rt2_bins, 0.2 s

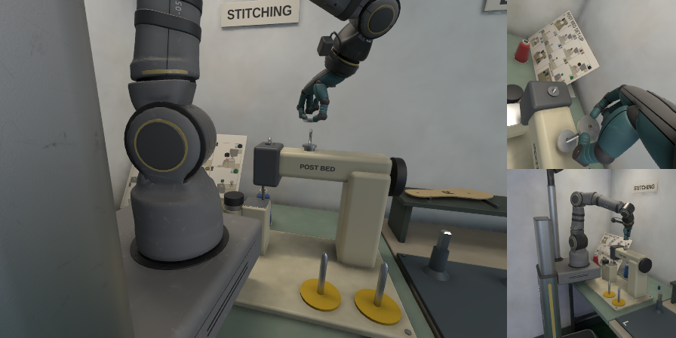R 322 -155 333, -6 7 -100, 74 67 0, 16, tips 13 18 91, 15 56 92, 5 38 53. Base. Camera -214 -215 367, 91 32 -27, 34 -94 2

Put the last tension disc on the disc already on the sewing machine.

0 127 127 127 127 128 127 253 128 128 128 128 128 128 128 128 128 128 128 128
